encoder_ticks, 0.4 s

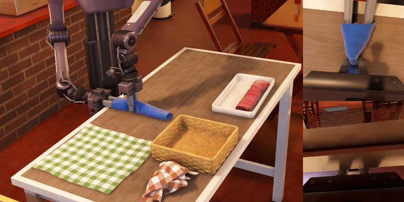R joints -14 1 9 76 -53 21 160, 467 -95 18, 78 63 1, -63 78 0, 23. L joints 78 -11 -116 47 -65 4 11, 523 -50 17, 4 3 -100, -63 77 0, 19. Torso joints 790. Base. Camera 2163 -546 905, -84 30 -45, 36 93 -6
1887,2055,2155,2911,1450,2284,3867,23,2936,1927,730,2587,1309,2088,2178,19,790,0,0,2048

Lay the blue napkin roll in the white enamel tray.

1866,2063,2165,2926,1438,2294,3869,23,2935,1927,729,2586,1310,2089,2178,15,790,0,0,2048
